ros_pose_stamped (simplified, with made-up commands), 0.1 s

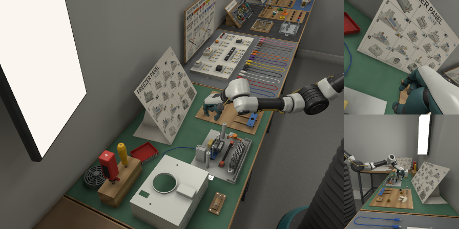R 544 -452 99, -5 -7 -100, 54 -84 3, 15, tips 15 26 125, 15 67 125, 6 44 75, -10 40 66, -21 39 60. Base. Camera 994 415 927, -22 -73 -64, -95 32 -3
pose: {position: {x: 0.5440, y: -0.4524, z: 0.0993}, orientation: {x: 0.959, y: 0.281, z: -0.032, w: 0.026}}
gripper: {position: 0.0149}
thumb: {thumb_x: 0.0150, thumb_y: 0.0256, thumb_z: 0.1245}
index: {index_x: 0.0152, index_y: 0.0674, index_z: 0.1255}
middle: {middle_x: 0.0060, middle_y: 0.0437, middle_z: 0.0747}
ring: {ring_x: -0.0099, ring_y: 0.0405, ring_z: 0.0662}
little: {little_x: -0.0215, little_y: 0.0390, little_z: 0.0602}
base: {forward: 0.0000, left: 0.0000, turn_left: 0.000}

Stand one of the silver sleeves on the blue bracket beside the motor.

pose: {position: {x: 0.5390, y: -0.4786, z: 0.0974}, orientation: {x: 0.952, y: 0.302, z: -0.036, w: 0.033}}
gripper: {position: 0.0152}
thumb: {thumb_x: 0.0152, thumb_y: 0.0254, thumb_z: 0.1248}
index: {index_x: 0.0153, index_y: 0.0681, index_z: 0.1259}
middle: {middle_x: 0.0059, middle_y: 0.0437, middle_z: 0.0749}
ring: {ring_x: -0.0099, ring_y: 0.0406, ring_z: 0.0662}
little: {little_x: -0.0211, little_y: 0.0390, little_z: 0.0605}
base: {forward: 0.0000, left: -0.0001, turn_left: 0.000}
